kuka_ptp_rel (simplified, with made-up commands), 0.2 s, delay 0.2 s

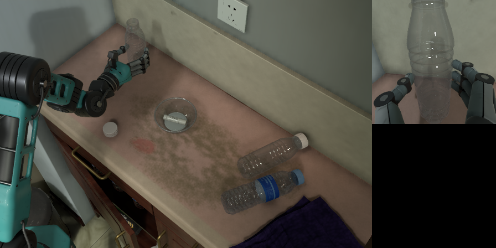R joints 19 41 118 34 -62 120, 587 -309 1080, 82 -57 -4, -57 -82 3, 56, tips 0 -37 122, 19 33 123, 0 33 123, -19 32 123. Camera -350 -408 2071, 56 -2 -83, -7 -100 -2

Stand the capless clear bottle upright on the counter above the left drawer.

PTP_REL {A1 0.04, A2 0.02, A3 -0.09, A4 -0.15, A5 0.03, A6 -0.15}
GRIP(40.9)
